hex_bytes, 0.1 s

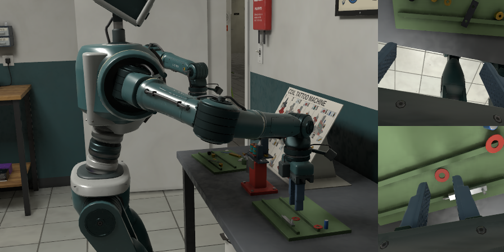R 269 474 1171, 0 100 0, 13 0 -99, 31. L 26 389 1727, -1 100 0, 17 0 -99, 110. Base. Camera 1379, -1 22 98, 100 3 0

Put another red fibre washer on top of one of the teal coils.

7FD80686C800800800B81800800800800800800000800800800
